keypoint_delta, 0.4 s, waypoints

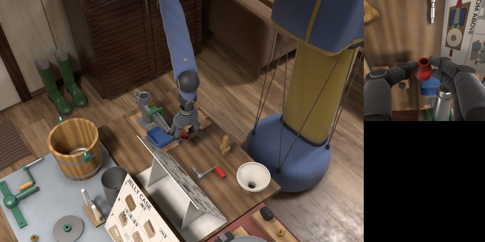R -32 1491 1193, -7 100 6, -85 -3 -52, 25, tips 0 -26 176, 15 17 177, -15 25 177. Base. Camera 1621, -2 76 65, 100 3 0

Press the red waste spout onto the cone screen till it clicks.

R471491452475483556503491568t500529488i500477490m500477492 B500500500
